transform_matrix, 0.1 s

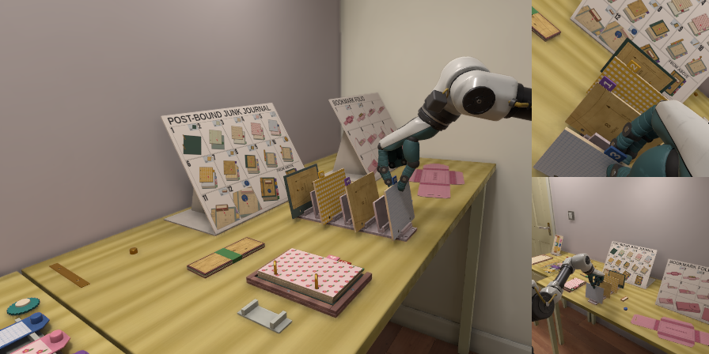R 425 -367 883, 0 0 -100, 94 -34 0, 0, tips 15 40 123, 24 52 125, 7 52 125, -10 40 59, -21 40 54. Base. Camera 437 377 1092, 33 -91 -25, -94 -32 -5
matrix: 0.336 0.942 -0.003 0.425 0.942 -0.336 0.000 -0.367 -0.001 -0.002 -1.000 0.883; gripper: 0.000; thumb: 0.015 0.040 0.123; index: 0.024 0.052 0.125; middle: 0.007 0.052 0.125; ring: -0.010 0.040 0.059; little: -0.021 0.040 0.054
base: 0.000 0.000 0.000

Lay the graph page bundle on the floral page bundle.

matrix: 0.336 0.942 -0.002 0.426 0.942 -0.336 0.000 -0.367 -0.001 -0.002 -1.000 0.888; thumb: 0.021 0.081 0.098; index: 0.018 0.030 0.113; middle: 0.004 0.031 0.112; ring: -0.010 0.041 0.057; little: -0.021 0.040 0.053
